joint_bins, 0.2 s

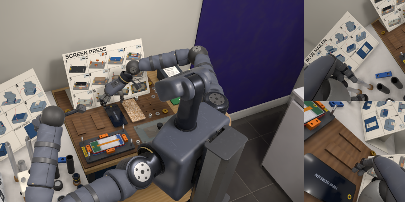R joints 95 45 -111 92 111 -37 -34, 571 -143 67, 6 -1 -100, 37 93 2, 79, tips 15 0 124, 24 93 125, 6 94 126, -10 40 66, -22 40 59. L joints 130 84 -93 127 98 -85 32, 400 310 321, 0 0 -100, -97 25 0, 14, tips 15 -27 124, 15 -67 125, 6 -43 74, -10 -40 66, -21 -39 60. Torso joints 638. Base. Camera -383 739 1311, 46 -57 -68, -73 -67 7

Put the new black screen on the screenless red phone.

123 123 119 123 131 140 121 211 128 128 128 128 128 128 128 128 128 128 128 128 128 128 128 129 127 129 127 129 127 128 36 128 128 128 128 128 128 128 128 128 128 128 128 128 128 128 126 128 128 128
